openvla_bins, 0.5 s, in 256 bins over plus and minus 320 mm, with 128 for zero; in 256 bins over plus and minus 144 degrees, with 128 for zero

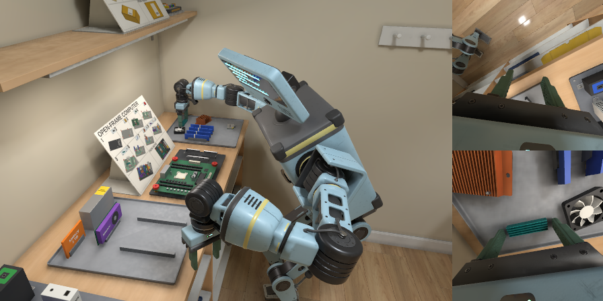R -249 -173 1836, -2 87 50, -20 49 -85, 96. L -56 292 846, -2 87 49, -82 27 -51, 58. Base. Camera 786, 2 -87 -50

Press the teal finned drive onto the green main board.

128 128 128 128 128 128 128 128 128 128 128 128 128 133 128 128 128
